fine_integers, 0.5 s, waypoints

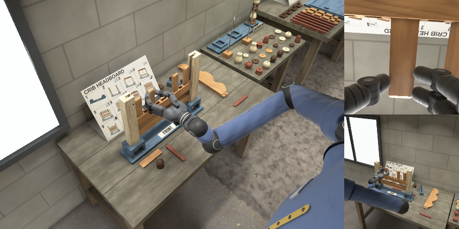R 831 -245 1021, 100 -9 1, 9 100 0, 29, tips 0 -26 176, 15 25 177, -15 25 177. Base. Camera 198 408 1889, 42 -53 -74, -78 -63 1
83131,-24547,102072,696,15623,-644,2871,0,-2625,17563,1517,2495,17714,-1517,2499,17739,0,0,0

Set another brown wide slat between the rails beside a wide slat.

83018,-24566,101977,698,15637,-638,3843,0,-3152,17604,1517,2922,17744,-1517,2925,17750,-4,-4,2
